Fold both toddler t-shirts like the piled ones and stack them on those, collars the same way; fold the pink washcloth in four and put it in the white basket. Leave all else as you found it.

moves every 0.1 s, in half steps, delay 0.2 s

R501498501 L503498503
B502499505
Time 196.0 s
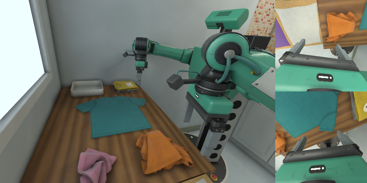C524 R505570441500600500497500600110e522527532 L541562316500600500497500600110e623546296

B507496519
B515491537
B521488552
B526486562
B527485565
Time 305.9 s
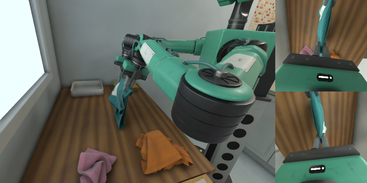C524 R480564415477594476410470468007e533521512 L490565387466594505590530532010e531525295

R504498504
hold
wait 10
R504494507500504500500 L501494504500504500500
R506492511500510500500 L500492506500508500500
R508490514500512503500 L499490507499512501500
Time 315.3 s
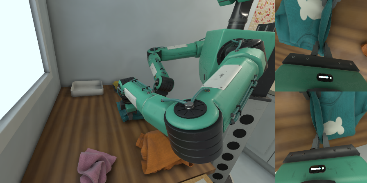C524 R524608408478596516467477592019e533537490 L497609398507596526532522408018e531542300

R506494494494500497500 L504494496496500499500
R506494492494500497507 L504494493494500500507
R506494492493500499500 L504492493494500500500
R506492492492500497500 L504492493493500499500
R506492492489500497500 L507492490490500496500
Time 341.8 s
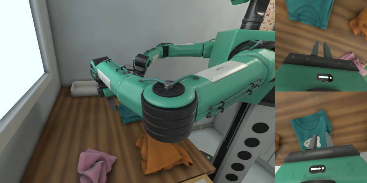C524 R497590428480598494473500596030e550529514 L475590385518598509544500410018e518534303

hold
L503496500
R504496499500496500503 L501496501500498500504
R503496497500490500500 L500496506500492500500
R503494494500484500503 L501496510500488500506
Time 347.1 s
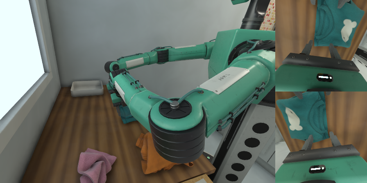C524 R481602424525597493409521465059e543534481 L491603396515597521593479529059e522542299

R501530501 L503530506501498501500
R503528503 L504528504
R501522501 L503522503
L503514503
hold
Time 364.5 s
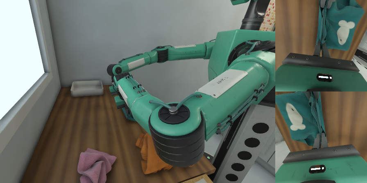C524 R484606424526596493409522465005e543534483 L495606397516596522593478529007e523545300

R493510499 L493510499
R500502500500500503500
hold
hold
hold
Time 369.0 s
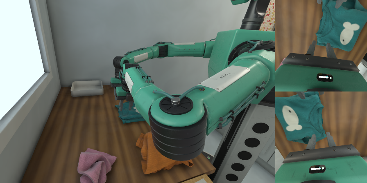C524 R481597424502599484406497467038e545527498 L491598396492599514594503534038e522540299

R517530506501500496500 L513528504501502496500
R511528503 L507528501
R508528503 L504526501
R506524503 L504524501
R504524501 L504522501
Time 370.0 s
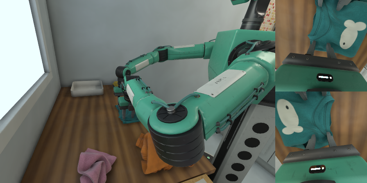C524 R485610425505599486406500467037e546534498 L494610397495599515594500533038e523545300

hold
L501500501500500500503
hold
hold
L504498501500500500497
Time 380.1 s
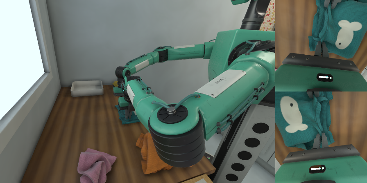C524 R483610425503599484406497467007e546535498 L493610397492599514594503534004e523545300

R480500494497502511500 L480500491496498510500
R476498493497502511500 L477500491496498510500
R475498491497502508500 L475498491497498508500
R473498490497500508500 L473498490497498508500
R472498488497500508500 L469498488497498508500
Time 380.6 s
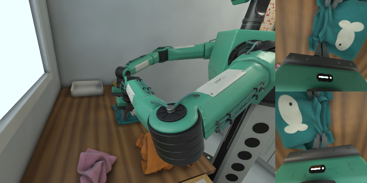C524 R478609423495598482406489469007e546535496 L488610395485598510593511535004e523545301

R469496488497502508500 L469496488497498508500
R468496490497502508500 L469496488499500507500
R468496490497502508500 L468496487499500507500
R468496490499500507500 L466496488499498507500
R468494490499500507500 L468494490496498507500
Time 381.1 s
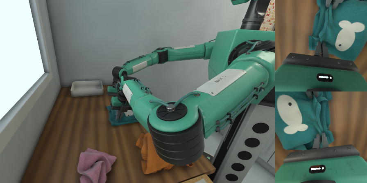C524 R470609420488597480406482470007e545536491 L480610392478597508592517535004e523544300

R469494488497502506500 L470494490497498506500
R472496491497502506500 L473496490497500506500
R477496491 L476496490497500506500
R484498496499500504500 L484496496499500504500
R494498497 L494496500
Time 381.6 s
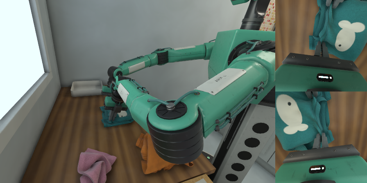C524 R461608417483596478407477471006e544537483 L471609389473596506591523536004e522543301

hold
L503498500
hold
hold
hold
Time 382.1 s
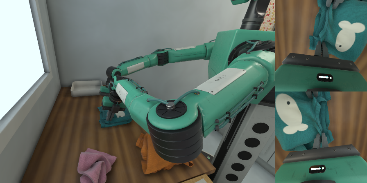C524 R459608416482596477407476471006e544537482 L469609388472596506590524536003e522543301

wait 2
R506484503501500499500 L506484503
R513470504 L513470504501500499500
R517460506501500499500 L517460506503500497500
R521458507501500496500 L518456507501500496500
R521454507501500496500 L521454507501500496500
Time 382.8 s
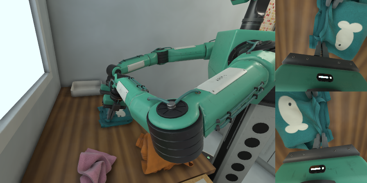C524 R461604417483596478407477471006e544535485 L471604389473596507591522536003e522542300

R525456509503500494500 L525456509501502496500
R530458510503500494500e500474520 L531458512501502496500
R535458513501500493500e500470525 L534458514501500496500
R541460516e503476534 L541460516501500496500
R547460516 L547462516501500496500
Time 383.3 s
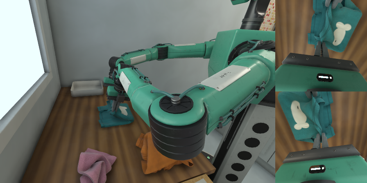C524 R468593419488597480406482470006e543528492 L478593391477597508592518536003e522538299

R552462519501498499500 L552462519
R559464520501498496500 L559464520500500497500
R565468523 L565466523500502497500
R569472525500500497500 L568472526
R569480525e518484552 L571482526e489498517
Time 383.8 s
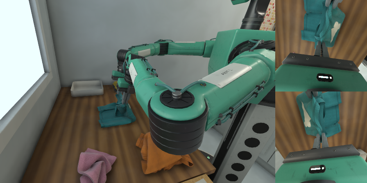C524 R483583424490598481406485470006e547522506 L493583397480598510592515535003e521536300

R569488525 L569490525
R569500525500500500500 L568502523
R569510525499500501500 L568512526499498501500
R569520525499500504500 L569520525499498504500
R569526525499500504500 L569526525499500504500
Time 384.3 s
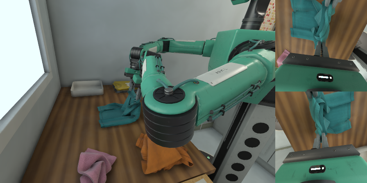C524 R499582430490598481406484470006e553520520 L509583402480597509592516536003e518538305

R566530522499500504500e525510540 L565530523499500504500
R563534522497502503500 L562534523499500504500
R556532520497502503500 L556534520499500504500
R551532517499500504500 L549532519499498504500
R544532516 L544532516497498503500
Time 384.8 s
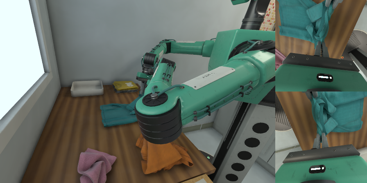C524 R516590436486597479406480471006e560524531 L525591408476597508591520536003e515547314

R540534514500500503500 L540532514497500503500
R534534512 L535534513499500504500
R532532510497500503500 L531534512e501522527
R528532509497500503500 L528534509499500504500
R525532509499500504500 L524530507499500504500
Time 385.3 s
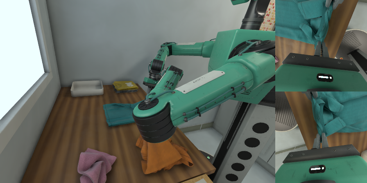C524 R526600439483596478407477471006e565529537 L536601412472596506590524536003e515555323

R521528507 L520528506
R517524506500502503500 L516524504
R510514501 L511514503499500501500
R506506500
hold
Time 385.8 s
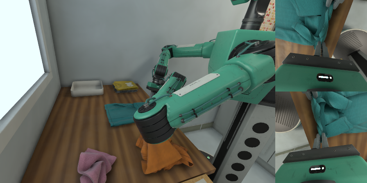C524 R530607441480595478407474472006e568534539 L540607413471595506590525536003e516560326

hold
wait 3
R501496499
hold
R501498499
hold
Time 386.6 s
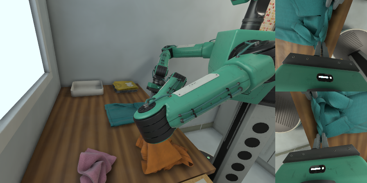C524 R530607441480595478407475472006e568534539 L540607413471595505590526536003e516560327

hold
R503500500500500497497 L503500500501500499510
R503500500501498496503 L503500500503500497506
R504500501501498496500 L503500500503500494500
R504500501503498494505 L506500500501500493505
R506500503501498493500 L507500501501502493500
R506500503503498492506 L507500501504502493506
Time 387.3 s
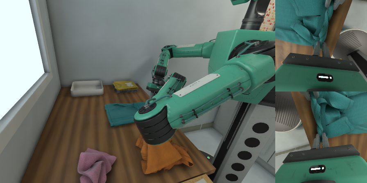C524 R530607441483596478407477471014e567534538 L540607413473596507590522536012e517559325

R508500503503498492500 L507502501504502493500
R510500501503498492500 L508502503504502490500
R511502503503498492500 L511500503504500490500
R514502506504498490500 L516500504504500490500
R521502507504498487500 L521502507503502489500
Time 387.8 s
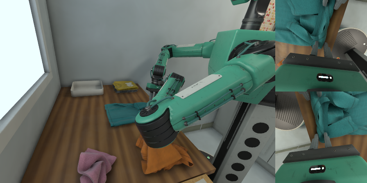C524 R532607441491598480406485469020e566533537 L541608414481598510592514535020e518560322

R527502510504498487503e499492501 L525502509504504487503
R531502512504498487500 L531502512504504487500
R535502513506498489500 L535502513504502487500
R538502513506498489500 L538504513504502487500
R537502512504498487500 L537504512504502487500
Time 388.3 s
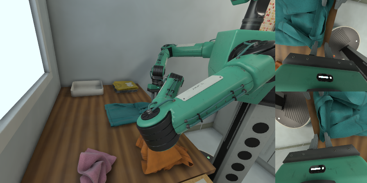C524 R538608444503599485406498467023e566532537 L548609416493599514594502534023e519562322

R534502512504498487500 L534502512504502487500
R530502510504498487500 L530500510504502487500
R524500507504498487500 L524500507506502489500
R516496504504498487500 L517496506506502489500
R507480501 L510480501
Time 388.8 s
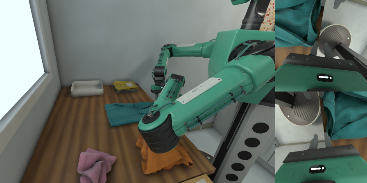C524 R546609447513598488407509465023e567532538 L556610419503598518594491532023e521565323

R501462501 L501462499
R500444500 L500444497
R500434500e499460504 L497434497e476464510
R490436499500500503500e496458501 L493438496499500504500
R482446496499502507500 L484446493497500506500
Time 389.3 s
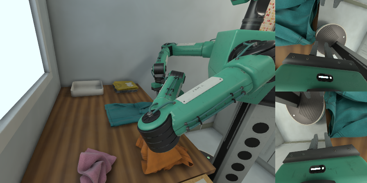C524 R547599447518598490407513465023e566526539 L557599419507598520594486531023e518560324

R466454488497502508500 L470454484497498508500
R451460484496502510500 L453460478496498510500
R439466481496502510500 L442466473496498510500
R434468481496502510500 L435468471496498510500
R434472481497502508500 L438472471497498508500
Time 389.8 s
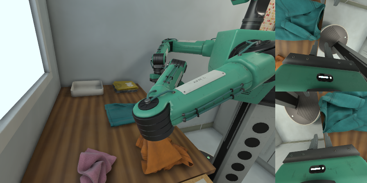C524 R538588445511599487406506466023e564520537 L549588415501598517594493532023e514550320

R441476483497500508500 L445476476499500507500
R465486490 L468484484499500504500
hold
L501498501
hold
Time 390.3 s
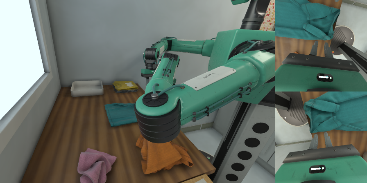C524 R524582441506599485406500466023e560518532 L535583409495599515594499534023e515544313

hold
hold
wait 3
R504498501 L503498503
R506498506500502500500 L503498506 B500500503
R506498511500504500500 L503498509499502501500 B500500506
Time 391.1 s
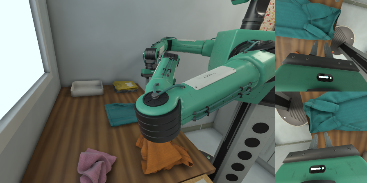C524 R524582441505599485406500466023e560518533 L535583410495599515594499534023e515544313

R506500514500504500500e508496511 L503498511499504501500 B501500509
R508500517500504500500e510496513 L503498517500506500500 B501500511
R511498523501506501500e513496516 L504500521500506500500 B501500514
R513498527501508501500e518500524 L504500524500508500500 B501499517
R514496528500508500500e520498526 L505498525501508501500 B501499519
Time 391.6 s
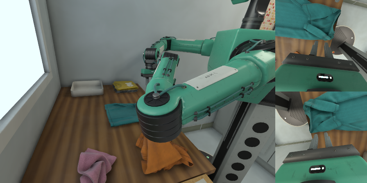C524 R524582441505599485406500467023e559517534 L535583410495599515594500533023e517545313

R515498533500508500500 L505498528500508500500 B501499521
R514498534500508500500 L505498531500508500500 B501500522
R514498534500508500500 L505498531500510500500 B501500523
R515500535500510500500 L505500531500510500500 B501500524
R517500534500510500500 L505498531500510500500 B502499524
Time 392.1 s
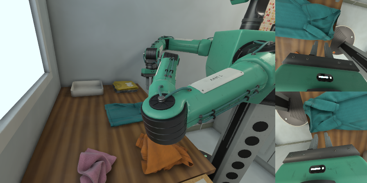C524 R524582441505599485406500467023e554517536 L535583410495599515594500533023e520546313

R517498534500510500500 L507498533501510501500 B502499523
R515498535500508500500 L504498533501508501500 B501499522
R513498533500508500500 L504498530500508500500 B501500521
R514498528500508500500 L505498525500508500500 B501500520
R514498526500508500500 L506498523500508500500 B501500518
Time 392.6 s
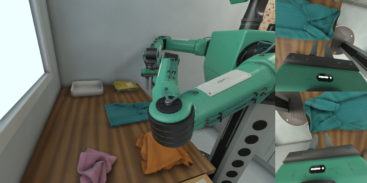C524 R525582442505599485406500467023e550517537 L536583410495599515594500533023e524547312

R511500523500506500500e517492520 L503498520500506500500 B501500515
R508498520500506500500e514494517 L504498518500504500500 B501500513
R507498513 L503500514500504500500 B501499511
R507498510501502499500 L503500509 B500499508
R504498507 B500500504
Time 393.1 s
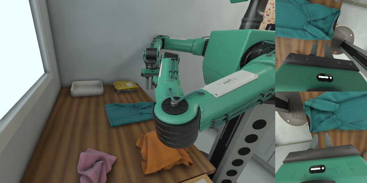C524 R524582441505599485406500467023e547516538 L535583410495599515594500533023e527547312

L504498501
hold
hold
hold
R504498499500506500500 L486498494500496500504
R507498496500514500503 L470498490500492500510
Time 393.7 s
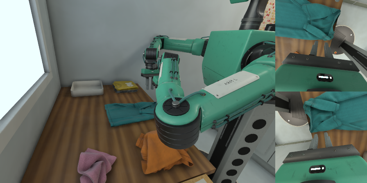C524 R524582441505599485406500467023e546516538 L535583410495599515594500534023e527547312

R510498493503518500500 L459498487499490499500
R509500492503520500500 L455500486499490499506
R509500492503522500500 L452500486499490499500
R510500493501522499504 L451500484500488500508
R511500494501524499500 L446498485499486501500
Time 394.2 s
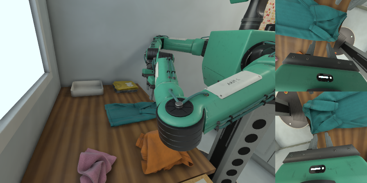C524 R526583440504599486402501480026e545516537 L526583407495599514592499540039e528546309

R511502494503526500503 L445500484497486500509
R511502492503528500500 L444500485497486500500
R511502492503528500503 L442502484499484499509
R511504492503530500500e492498489 L441502485500484500500
R511504492503530500503 L444502485500484500510
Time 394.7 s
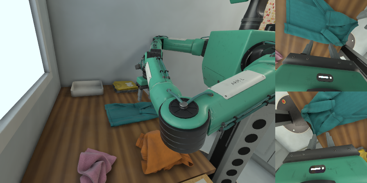C524 R529583438501599488400502506036e544517535 L510584403494599511585499553065e528545307

R511504492503532500500 L446502488497484500500
R513506493503532497503 L448502490497482500510
R511508494503534497500 L451502493497482500500
R511508492503534500503 L453504493499482499510
R511508492503534500500 L460506494499482499500
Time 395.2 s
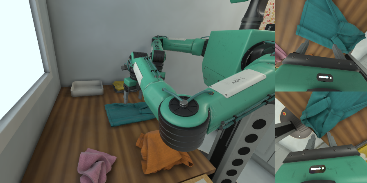C524 R531585436499600490406503535042e542518533 L495585400493599508576500565085e527544308

R511508492503534500503 L465506496499480499505
R510508493503534500500e490504484 L469506500497478500500
R510510493504534499504e490502484 L473506501497474500500e491498517
R509510494504534499500 L477506503500468500500e493500516
R510510493503534500503 L477508503500464500500
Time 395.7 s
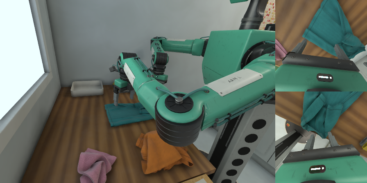C524 R533588434497600494420502560052e540519529 L486587400494600506564500577100e526544312

R510510493503534500500 L479512504500464500500
R509510494501532499500 L480514506500464500500
R507510496501530499500 L480516506500464500500
R507510496501526499500 L482516507499464501500
R507512493501520499500 L483518508500466503500
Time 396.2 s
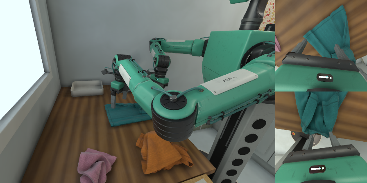C524 R535591433497600497442501581055e538522526 L480590400493600503536500593100e525546316

R507514493501514499503 L483518508501466501500
R509516494501510499500 L486518508500468500500
R507516496501510499500 L489520508500470500500
R506518497501510499500 L490520510500470500500
R504518496500508500500 L491518511500472500500
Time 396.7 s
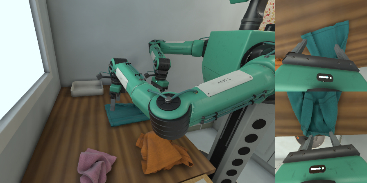C524 R536595432498600499455500589058e537526523 L475595403492600500506500600100e524549321

R504518496500508500500e499510496 L491518508500472500500
R504516496501508499500e496504493 L494518508500474500500
R504514496501508499500 L496516510500476500500
R504514496500508500500 L497516508499478501500
R504514499500506500500 L496514507499480501500
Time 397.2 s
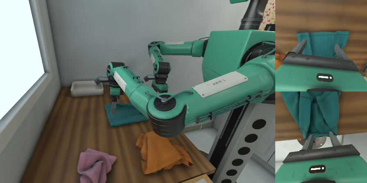C524 R537600431499600500462500593058e536528521 L473601405492600498480500598100e524552327

R504512499500506500500 L499512507501484501500
L500506506501490501500
hold
hold
hold
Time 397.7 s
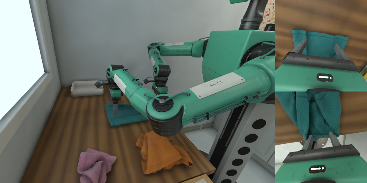C524 R538603430500600500467500594058e536530521 L472604407492600497467500594100e524554329

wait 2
L501498496
R501498499 Le497492500
L501498499
R501500499
hold
R500500500
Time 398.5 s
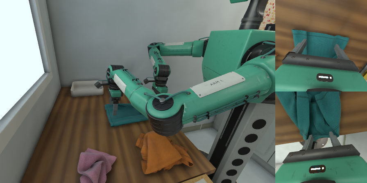C524 R538603430500600500467500594058e536530521 L471604407492600497467500594100e524553328

R497506500 L501506501501500499500
R496516499501500499500 L501516501
R493524499 L501524504500500497500
R490528499 L501526504501500496500
R490526499 L501524504501500496500
